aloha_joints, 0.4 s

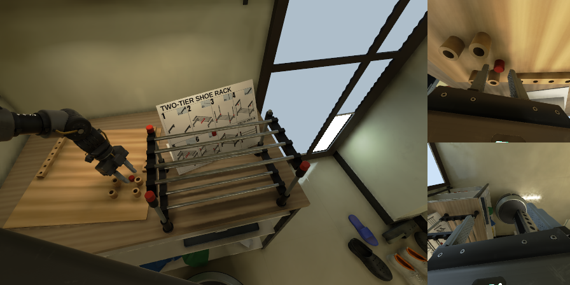R joints 151 59 -133 126 -84 29 -155, 382 -420 394, 0 0 -100, -84 -54 0, 110. L joints 81 62 -122 86 -42 21 21, 441 437 37, -4 -41 -91, 100 -10 0, 40. Torso joints 845. Head 13 49. Camera 126 17 707, 64 14 -76, 22 -98 0
[1.421, 1.078, -2.129, 1.509, -0.731, 0.365, 0.368, 0.37, 2.631, 1.031, -2.320, 2.203, -1.465, 0.510, -2.707, 1.00, 0.845, 0.221, 0.861]

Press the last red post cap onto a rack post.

[1.406, 1.059, -2.161, 1.487, -0.684, 0.371, 0.374, 0.37, 2.632, 1.031, -2.320, 2.203, -1.466, 0.511, -2.708, 1.00, 0.844, 0.221, 0.861]
